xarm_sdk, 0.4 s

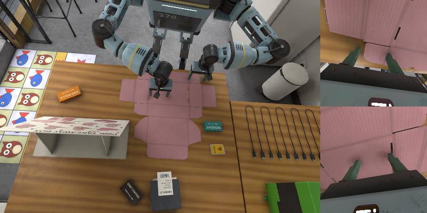R 509 -25 20, 0 -1 -100, 12 -99 1, 80. L 364 172 19, 0 -6 -100, 10 -99 6, 75. Base. Camera 984 -17 889, -42 1 -91, -15 99 8
right.set_servo_cartesian([509.4, -25.4, 20.0, 179.5, 0.0, 6.7])
right.set_gripper_position(618)
left.set_servo_cartesian([364.4, 171.6, 19.5, 176.5, 0.3, 6.0])
left.set_gripper_position(580)
base.move(0.0, 0.0, 0.0)

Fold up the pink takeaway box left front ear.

right.set_servo_cartesian([509.8, -25.2, 9.3, 179.5, -0.1, 6.7])
left.set_servo_cartesian([364.0, 171.4, 8.2, 176.5, 0.3, 6.0])
